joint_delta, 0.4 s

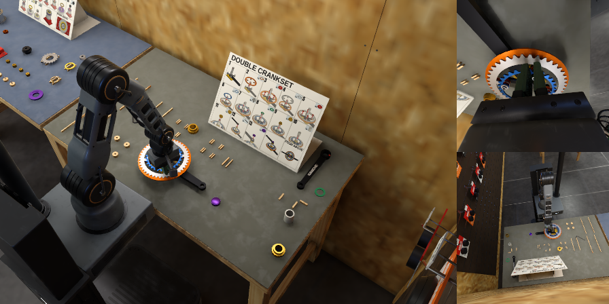R joints 5 19 143 -1 17 105, 331 -24 74, 0 -1 -100, -94 33 0, 7. Torso joints 584. Base. Camera -278 -723 1273, 51 36 -78, 58 -82 0

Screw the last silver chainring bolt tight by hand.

R486491518501490953493 B500500500
